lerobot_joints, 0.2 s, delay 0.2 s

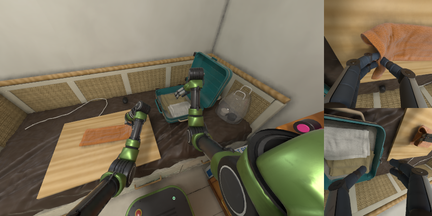R joints 17 39 98 -8 -110 -116, 668 -350 266, 29 42 -86, -27 90 35, 52, tips 0 -35 145, 12 34 147, -12 34 147. L joints -29 33 77 -53 -111 -84, 639 41 108, 22 12 -97, 11 98 15, 0, tips 0 12 145, 12 -3 146, -12 -6 146. Torso joints 308. Base. Head -18 46. Camera 111 -26 793, 66 -21 -72, -31 -95 0
{"right_j1.pos": 17.4, "right_j2.pos": 39.0, "right_j3.pos": 98.1, "right_j4.pos": -7.8, "right_j5.pos": -109.7, "right_j6.pos": -116.4, "right_grip.pos": 41, "right_thumb_x.pos": 0.0, "right_thumb_y.pos": -35.0, "right_thumb_z.pos": 145.4, "right_index_x.pos": 11.5, "right_index_y.pos": 33.8, "right_index_z.pos": 146.7, "right_middle_x.pos": -11.5, "right_middle_y.pos": 34.1, "right_middle_z.pos": 146.7, "left_j1.pos": -28.8, "left_j2.pos": 33.1, "left_j3.pos": 76.9, "left_j4.pos": -53.2, "left_j5.pos": -110.7, "left_j6.pos": -83.6, "left_grip.pos": 0, "left_thumb_x.pos": 0.0, "left_thumb_y.pos": 12.1, "left_thumb_z.pos": 145.4, "left_index_x.pos": 11.5, "left_index_y.pos": -3.0, "left_index_z.pos": 145.6, "left_middle_x.pos": -11.5, "left_middle_y.pos": -5.6, "left_middle_z.pos": 146.4, "t1.pos": 308.2, "forward.pos": 0.0, "left.pos": 0.0, "turn_left.pos": 0.0, "pan.pos": -17.9, "tilt.pos": 46.0}

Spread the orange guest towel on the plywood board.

{"right_j1.pos": 17.5, "right_j2.pos": 39.0, "right_j3.pos": 98.1, "right_j4.pos": -7.8, "right_j5.pos": -109.6, "right_j6.pos": -116.4, "right_grip.pos": 41, "right_thumb_x.pos": 0.0, "right_thumb_y.pos": -35.2, "right_thumb_z.pos": 145.4, "right_index_x.pos": 11.5, "right_index_y.pos": 34.0, "right_index_z.pos": 146.7, "right_middle_x.pos": -11.5, "right_middle_y.pos": 34.2, "right_middle_z.pos": 146.6, "left_j1.pos": -24.8, "left_j2.pos": 31.1, "left_j3.pos": 87.6, "left_j4.pos": -50.8, "left_j5.pos": -110.9, "left_j6.pos": -90.2, "left_grip.pos": 0, "left_thumb_x.pos": 0.0, "left_thumb_y.pos": -17.6, "left_thumb_z.pos": 127.9, "left_index_x.pos": 11.5, "left_index_y.pos": 17.6, "left_index_z.pos": 134.1, "left_middle_x.pos": -11.5, "left_middle_y.pos": 17.3, "left_middle_z.pos": 133.5, "t1.pos": 308.2, "forward.pos": 0.0, "left.pos": -0.1, "turn_left.pos": 0.0, "pan.pos": -17.9, "tilt.pos": 46.0}
